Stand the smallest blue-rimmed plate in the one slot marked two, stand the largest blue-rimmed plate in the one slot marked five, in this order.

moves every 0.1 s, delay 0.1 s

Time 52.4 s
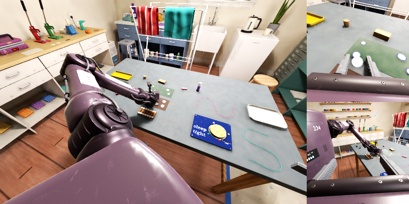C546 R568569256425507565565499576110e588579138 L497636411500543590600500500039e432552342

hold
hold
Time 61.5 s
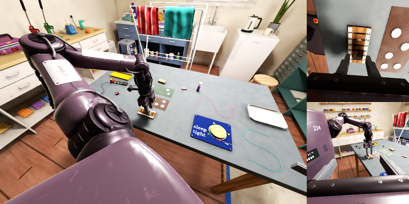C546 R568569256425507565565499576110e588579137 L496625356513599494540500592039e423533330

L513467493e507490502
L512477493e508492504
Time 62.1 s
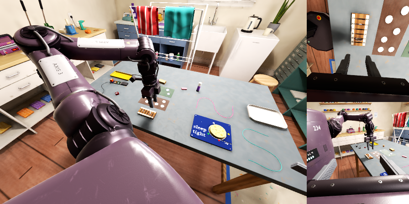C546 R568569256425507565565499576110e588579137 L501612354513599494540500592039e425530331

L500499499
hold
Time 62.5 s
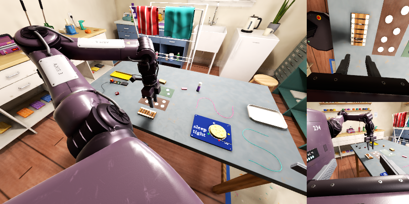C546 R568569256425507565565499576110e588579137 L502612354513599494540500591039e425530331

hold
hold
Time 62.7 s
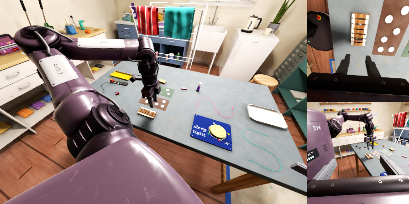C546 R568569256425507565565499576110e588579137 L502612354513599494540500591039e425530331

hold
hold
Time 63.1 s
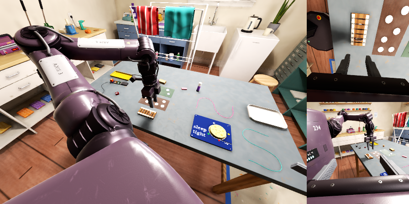C546 R568569256425507565565499576110e588579137 L502612354513599494540500591039e425530331

done
